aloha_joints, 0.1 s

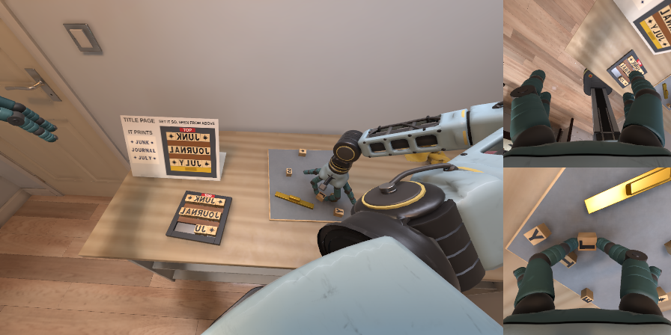R joints 38 115 -79 126 85 -49 4, 247 -466 45, 0 0 -100, 98 19 0, 22, tips 19 -19 131, 19 19 131, -19 94 113, -19 -94 114. L joints 128 18 -122 55 -51 97 -61, 564 168 381, 0 0 -100, 0 -100 0, 112, tips 19 66 131, 19 -66 131, -19 -66 131, -19 66 131. Torso joints 706. Base. Head -36 50. Camera 116 -47 602, 52 -38 -77, -59 -81 0
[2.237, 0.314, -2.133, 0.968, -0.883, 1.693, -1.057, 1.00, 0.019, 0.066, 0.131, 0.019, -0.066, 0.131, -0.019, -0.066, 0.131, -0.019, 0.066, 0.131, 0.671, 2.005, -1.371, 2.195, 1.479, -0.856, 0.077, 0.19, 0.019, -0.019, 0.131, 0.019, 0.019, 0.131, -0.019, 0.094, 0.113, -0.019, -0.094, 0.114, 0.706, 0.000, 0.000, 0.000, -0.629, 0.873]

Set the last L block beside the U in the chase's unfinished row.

[2.236, 0.314, -2.133, 0.966, -0.883, 1.693, -1.058, 1.00, 0.019, 0.066, 0.131, 0.019, -0.066, 0.131, -0.019, -0.066, 0.131, -0.019, 0.066, 0.131, 0.694, 2.019, -1.285, 2.290, 1.488, -0.951, 0.226, 0.06, 0.019, -0.014, 0.129, 0.019, 0.009, 0.128, -0.019, 0.094, 0.113, -0.019, -0.094, 0.113, 0.706, 0.000, 0.000, 0.001, -0.629, 0.873]
